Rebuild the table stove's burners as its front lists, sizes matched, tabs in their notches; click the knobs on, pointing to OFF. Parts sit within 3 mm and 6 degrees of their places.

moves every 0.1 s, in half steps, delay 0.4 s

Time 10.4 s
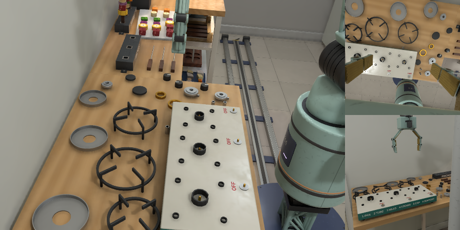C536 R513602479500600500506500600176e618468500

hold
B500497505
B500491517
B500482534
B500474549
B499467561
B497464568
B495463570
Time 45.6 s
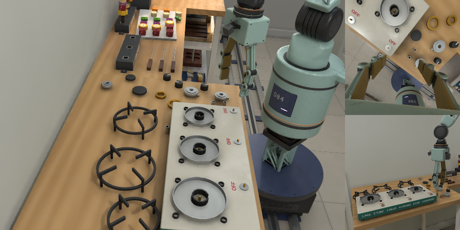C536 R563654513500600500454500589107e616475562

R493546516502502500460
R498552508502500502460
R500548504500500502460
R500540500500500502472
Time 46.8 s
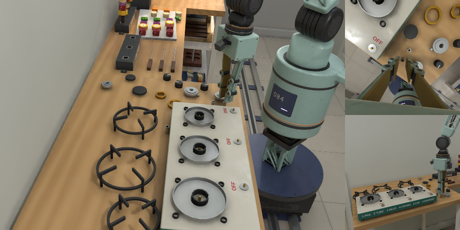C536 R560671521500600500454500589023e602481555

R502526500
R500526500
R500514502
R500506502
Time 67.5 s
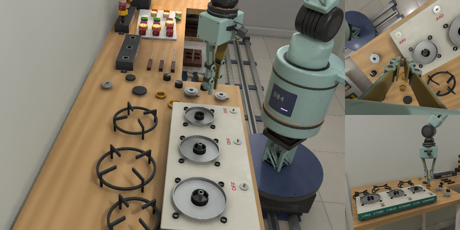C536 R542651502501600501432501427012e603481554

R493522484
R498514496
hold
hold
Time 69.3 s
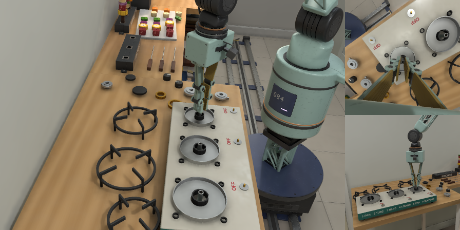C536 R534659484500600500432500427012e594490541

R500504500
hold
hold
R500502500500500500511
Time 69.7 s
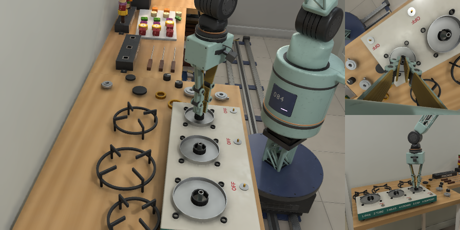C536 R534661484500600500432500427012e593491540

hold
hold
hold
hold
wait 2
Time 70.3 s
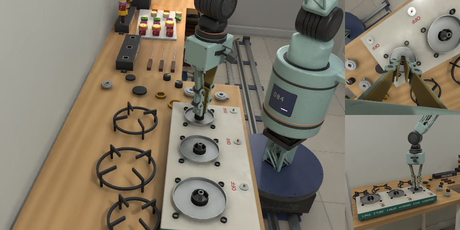C536 R534661484500600500432500427012e593491540

hold
R500482500
R500466504500500500540
R499462526500500500540
R498470552500502500540
R496480582500502500540
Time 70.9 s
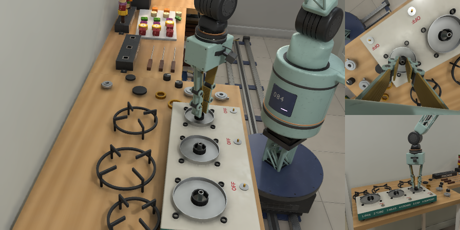C536 R534662484500600500432500427023e593491540

R495488606
R492496622
R492500630
R492510632
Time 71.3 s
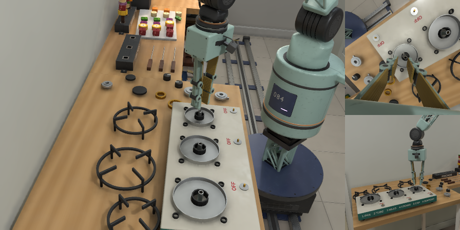C536 R534655489500600500432500427039e596487546

R492522628
R495540608
R496554586
R497562556506502500500
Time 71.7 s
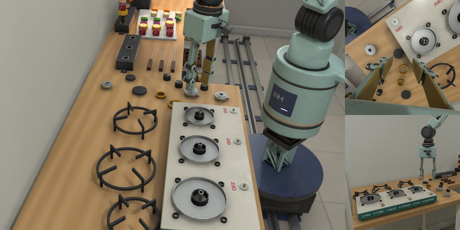C536 R532653513499600498431498427066e598481560

R498558532
R499546512
R498532502
R502514500502500500500
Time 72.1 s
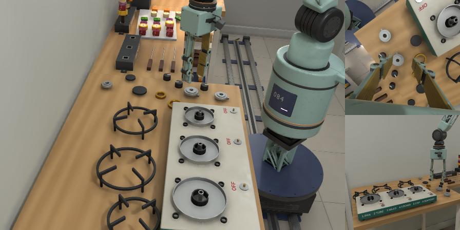C536 R531661537500600498432498427066e594481569

hold
hold
hold
R500510500
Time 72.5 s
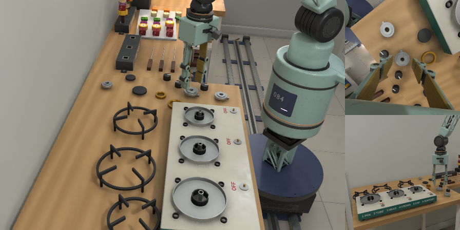C536 R531671541500600500431500428066e586485567

R500520500
R500526500500502500500
R502524500
R500518500
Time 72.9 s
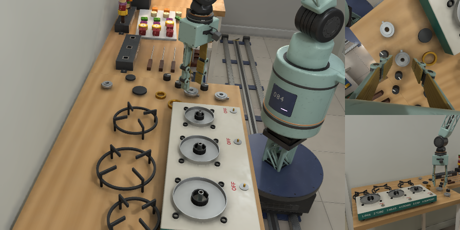C536 R531671541500600500431500428066e586485567

R500512500
hold
R500502500
hold
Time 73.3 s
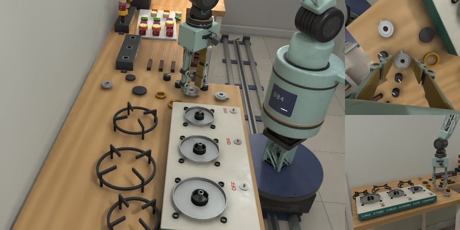C536 R531676541500600500430500428066e582488565

R500500500500500500483
hold
hold
hold
hold
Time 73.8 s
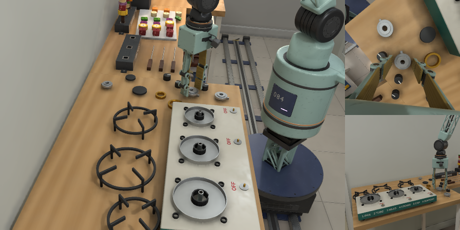C536 R531677541500600500430500428066e581488565

hold
R500500500500500500494
hold
hold
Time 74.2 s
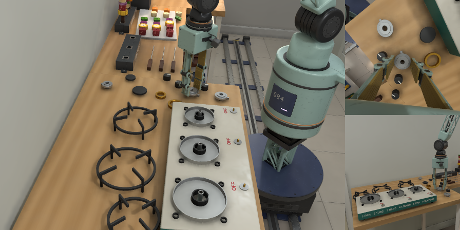C536 R531677541500600500430500428053e581488565

R500484500
R500464498
R500436492500498500500
R499422480500494500500
R500412452500492498500
R498414422500490498500
R499434394502488498500
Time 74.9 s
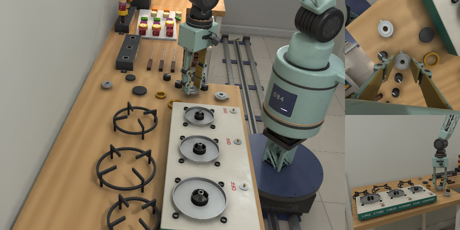C536 R531674541500600500430500428053e584487566

R498456378500488500500
R498480368498488500500
R498492366496488500500
R498502364494488500500
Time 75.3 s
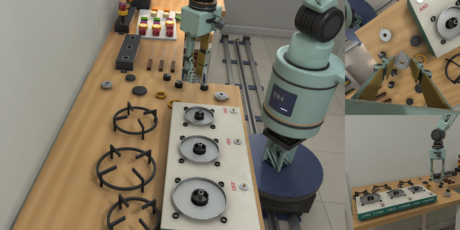C536 R531656532500600500434500425053e597480567

R498502364494488498500
R498502364494486500500
R498504364494486500500
R500504364494488500500
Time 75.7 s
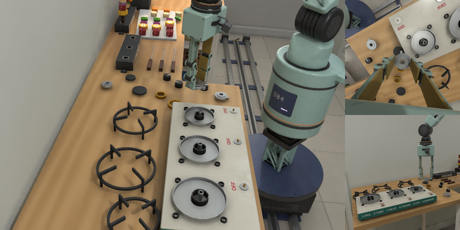C536 R531650505499600503441502419053e598483555

R498502364494488500500
R498502364496488502500
R498504364496488502500
R499504362494488502500
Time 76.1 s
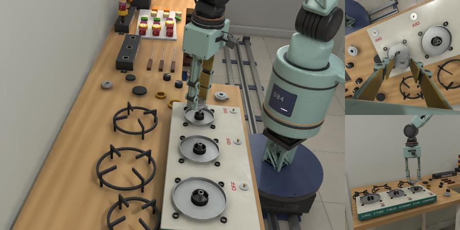C536 R530650477500600502449502414053e595490539

R498504364494488500500
R498504366494488500500
R498506368496488502500
R498508376496490502500
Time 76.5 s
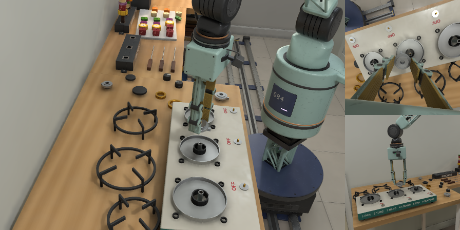C536 R530650448500600503456502410053e593500523

R499512390496490502500
R498516412
R499516432494496502500
R498520458
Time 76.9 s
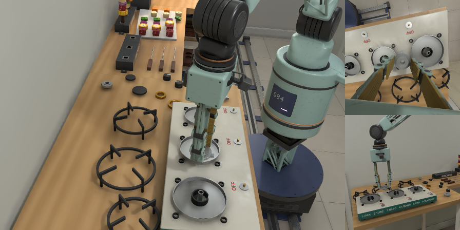C536 R530650420501600502464502407053e590514506

R499522480
R498516494
hold
hold
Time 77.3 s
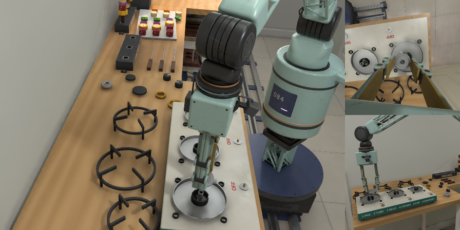C536 R530652401500600502469502405053e589526493

hold
hold
hold
hold
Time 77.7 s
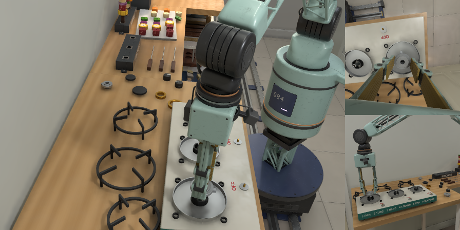C536 R530655399500600500469500405053e589528492

R500502500500498500500
R500506500
R500510500
R500510500
R500510500
R500510500
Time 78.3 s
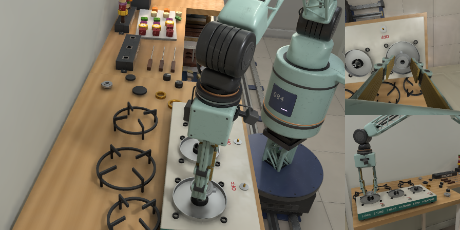C536 R530655399500600500470500405053e589528492

R500510500
R500510500
R500510500
R500512500
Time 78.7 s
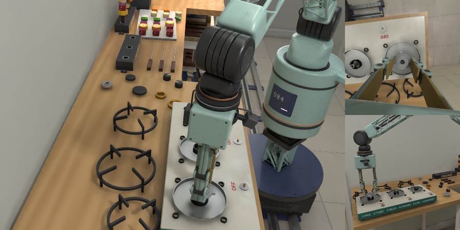C536 R530658398500600500470500405053e588529491

R500512500
R500508500
hold
R500500500
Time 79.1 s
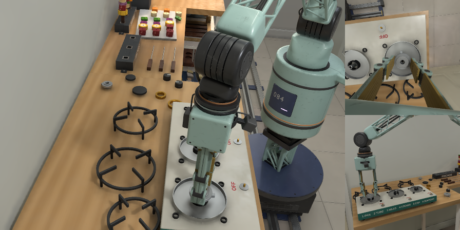C536 R530660398500600500470500405053e588530491

hold
hold
R500500500500500500513
hold
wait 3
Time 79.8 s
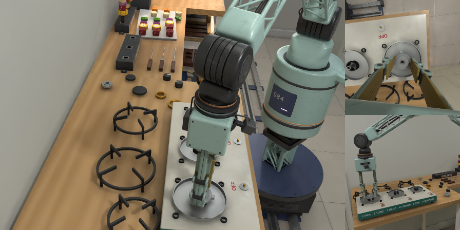C536 R530661398500600500470500405053e588530490

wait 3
R500484500
R502468504500500500492
R507462524
R512470551
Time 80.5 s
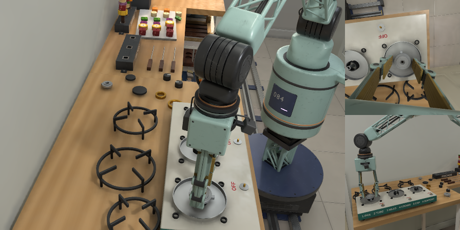C536 R530661398500600500470500405066e588530490

R516478581
R521486603
R524492619502502498500
R526496625502502498500
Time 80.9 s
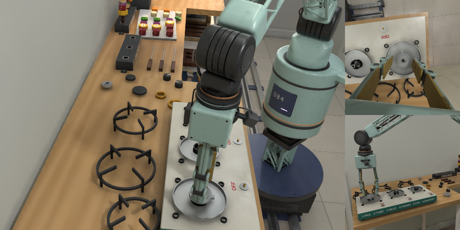C536 R530656400500600500470500405063e589527493

R528498627
R528498629
R526498631504502498500
R528498629
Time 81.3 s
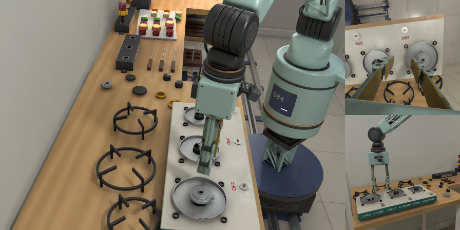C536 R534653421499600499470499405058e593511507

R528498629
R526500629
R526500629506502496500
R528500629
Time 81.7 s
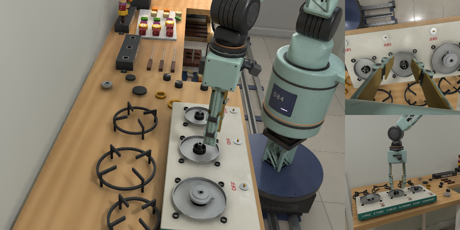C536 R540653448499600498469497405058e598497524

R528500629506502498500
R526500629
R526500629
R526502629
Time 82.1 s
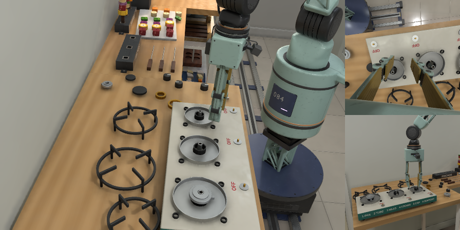C536 R546653475499600497468497405058e603486541

R526512627506502498500
R524524621
R521542603
R516554583
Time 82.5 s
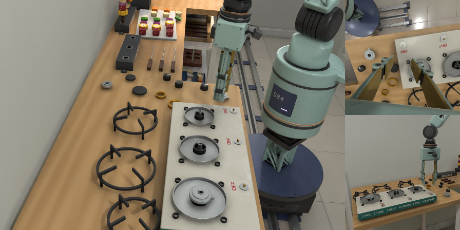C536 R552653503499600497467497406058e609479557

R510560553
R507556530
R501544512
R500528506
